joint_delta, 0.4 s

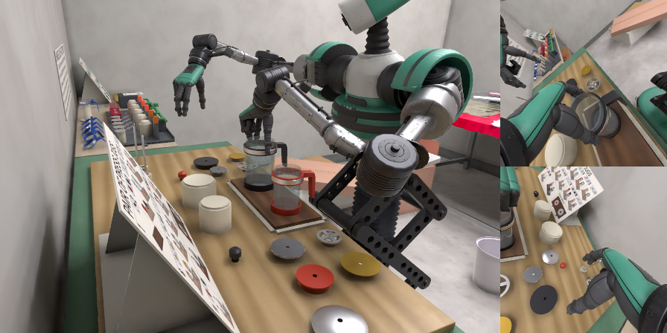R joints 93 74 -69 105 98 -69 -9, 512 -278 224, 0 0 -100, 77 64 0, 96, tips 15 -9 124, 24 103 125, 6 103 125, -10 41 66, -21 39 60. L joints 71 28 -57 113 85 -80 -15, 383 -48 159, -2 0 -100, 3 100 0, 88, tips 14 5 125, 24 -98 127, 6 -97 125, -10 -43 56, -22 -42 51. Torso joints 232. Base. Camera 799 831 466, -38 -85 -36, -92 40 1

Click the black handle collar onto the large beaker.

R500499500500500500500500t500499500i500501500m500500500r500500500l500500500 L499499498498499499499508t500504499i500498500m500495500r500500500l501501500 B500500500
